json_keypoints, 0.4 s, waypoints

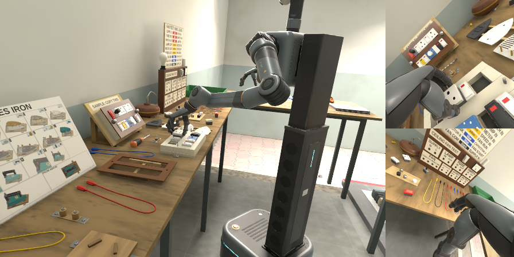R 540 -302 231, -2 0 -100, 94 34 -2, 96, tips 17 -13 122, 29 106 123, 6 107 125, -18 107 121. L 271 491 70, -3 3 -100, -80 -60 0, 40, tips 17 -16 124, 26 -73 124, 6 -72 125, -14 -42 56. Base. Camera -713 1159 463, 76 -58 -30, -60 -80 6
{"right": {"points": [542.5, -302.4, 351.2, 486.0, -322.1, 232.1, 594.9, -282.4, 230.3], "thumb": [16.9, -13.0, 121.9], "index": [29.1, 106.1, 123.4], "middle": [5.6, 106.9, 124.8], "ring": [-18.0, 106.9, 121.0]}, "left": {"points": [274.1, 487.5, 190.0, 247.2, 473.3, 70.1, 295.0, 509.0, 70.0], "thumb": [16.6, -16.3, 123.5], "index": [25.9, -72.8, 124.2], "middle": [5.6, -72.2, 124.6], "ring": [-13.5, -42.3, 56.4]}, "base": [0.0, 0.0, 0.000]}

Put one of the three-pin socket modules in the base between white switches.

{"right": {"points": [542.5, -302.4, 351.2, 486.0, -322.0, 232.1, 594.9, -282.3, 230.3], "thumb": [16.8, -12.7, 121.9], "index": [29.1, 105.9, 123.5], "middle": [5.6, 106.4, 124.7], "ring": [-18.0, 106.8, 121.1]}, "left": {"points": [274.2, 487.4, 185.4, 253.3, 477.5, 65.5, 289.5, 504.7, 65.5], "thumb": [18.6, -35.8, 119.8], "index": [24.9, -64.8, 122.5], "middle": [5.6, -61.7, 121.6], "ring": [-13.3, -41.4, 57.1]}, "base": [0.0, 0.1, 0.000]}
